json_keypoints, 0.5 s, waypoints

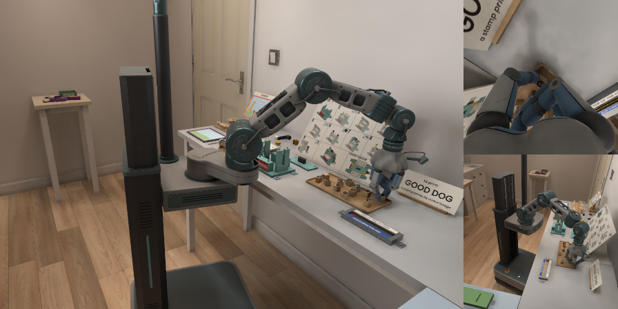R 600 -279 32, 0 0 -100, -98 -22 0, 18, tips 0 -18 158, -22 0 94, 0 19 157, 16 0 122. Base. Camera -178 -1048 528, 28 89 -36, 96 -29 2
{"arm": {"points": [599.6, -279.4, 151.7, 618.1, -275.0, 31.7, 581.2, -283.3, 31.7], "thumb": [0.0, -17.9, 157.7], "index": [-22.5, 0.0, 94.3], "middle": [0.0, 19.0, 157.4], "ring": [16.4, 0.0, 121.8]}, "base": [0.0, 0.0, 0.000]}

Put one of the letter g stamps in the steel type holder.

{"arm": {"points": [597.2, -282.7, 191.5, 608.4, -279.2, 71.6, 586.2, -285.7, 71.5], "thumb": [0.0, -13.5, 155.8], "index": [-23.4, 0.0, 98.3], "middle": [0.0, 10.3, 153.8], "ring": [24.8, 0.0, 105.8]}, "base": [0.2, 0.0, 0.000]}
